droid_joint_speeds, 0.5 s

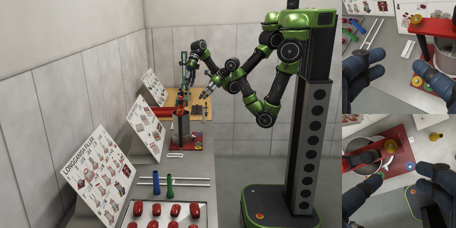R joints -20 39 108 31 -107 142, 602 22 1131, 20 4 -98, -26 -96 -9, 39, tips 0 -28 145, 12 28 146, -12 28 147. L joints -21 8 143 -6 -106 99, 516 171 1104, 63 52 -58, 32 -85 -41, 32, tips 0 25 146, 12 -24 147, -12 -24 147. Torso joints 607. Base. Camera 499 1653 1567, 12 -93 -36, -99 -11 -5

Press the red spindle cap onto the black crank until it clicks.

[0.47, -0.68, 0.76, 0.03, 0.31, -0.10, 0.68, 0.000, 0.000, 0.000, 0.000, 0.000, 0.000, 0.000, 0.000, 0.000, -0.05, -0.13, -0.02, -0.10, 0.08, -1.16, 0.74, 0.000, 0.000, 0.000, 0.000, 0.000, 0.000, 0.000, 0.000, 0.000, 0.000, 0.000, 0.000, 0.000]
